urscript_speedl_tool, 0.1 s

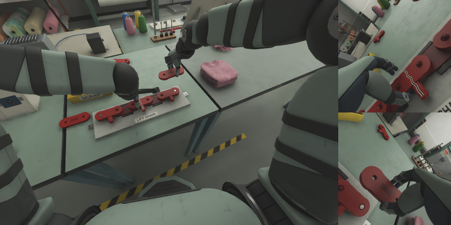R 22 332 454, 1 100 0, -42 1 91, 43, tips 12 13 104, 20 68 105, 6 68 105, -8 36 47. L -146 408 348, 0 100 1, 40 1 -91, 54, tips 12 -6 104, 20 -73 105, 5 -72 105, -8 -34 56. Base. Camera 458, 0 82 57, 100 0 0

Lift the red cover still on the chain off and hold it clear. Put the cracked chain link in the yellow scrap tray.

speedl(in_tool([0.000, 0.000, 0.000, 0.00, 0.00, 0.00]), a=5) # right
rq_move(167) # right
set_thumb([0.000, 0.000, 0.000]) # right
set_index([0.000, 0.000, 0.000]) # right
set_middle([0.000, 0.000, 0.000]) # right
set_ring([0.000, 0.000, 0.000]) # right
speedl(in_tool([-0.003, -0.002, 0.051, 0.00, 0.00, 0.00]), a=5) # left
rq_move(83) # left
set_thumb([0.000, 0.000, 0.000]) # left
set_index([0.000, 0.000, 0.000]) # left
set_middle([0.000, 0.000, 0.000]) # left
set_ring([0.000, 0.000, 0.000]) # left
set_base([0.000, 0.000, 0.00])
